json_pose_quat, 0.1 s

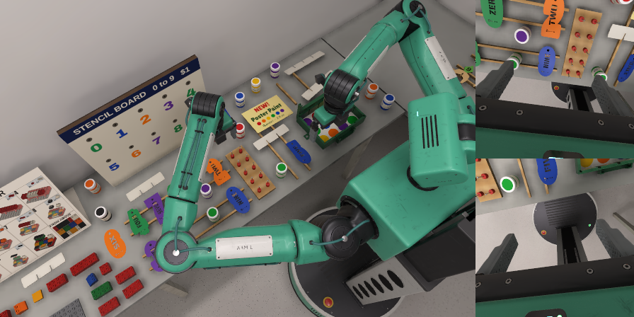R 345 30 295, 0 0 -100, 0 -100 0, 110. L 504 343 287, 0 -1 -100, 0 -100 1, 110. Base. Camera 4 526 1221, 40 -20 -89, -55 -83 -7
{"right": {"position": [0.345, 0.030, 0.295], "rotation": [0.001, 1.000, 0.000, -0.001], "gripper": 0.110}, "left": {"position": [0.504, 0.343, 0.287], "rotation": [0.004, 1.000, 0.002, 0.001], "gripper": 0.110}, "base": [0.000, 0.000, 0.000]}

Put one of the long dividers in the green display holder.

{"right": {"position": [0.353, 0.024, 0.290], "rotation": [0.001, 1.000, -0.017, -0.001]}, "left": {"position": [0.505, 0.344, 0.287]}}
